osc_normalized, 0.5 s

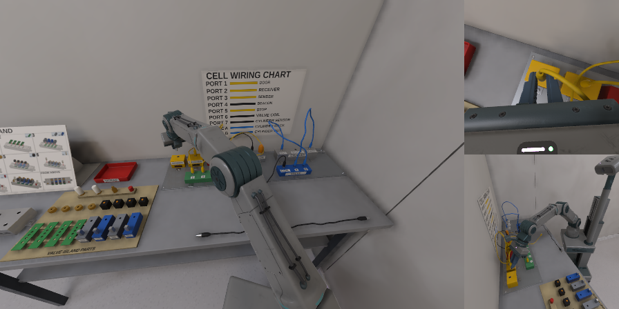R 559 603 143, 40 41 -82, 70 -72 -3, 13. Base. Head 14 37. Camera 7 172 579, 77 20 -61, 25 -97 0

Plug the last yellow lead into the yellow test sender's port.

[0.085, 0.088, -0.217, -0.005, -0.032, 0.031, 1.00, 0.000, 0.000, 0.000, 0.000, 0.000]
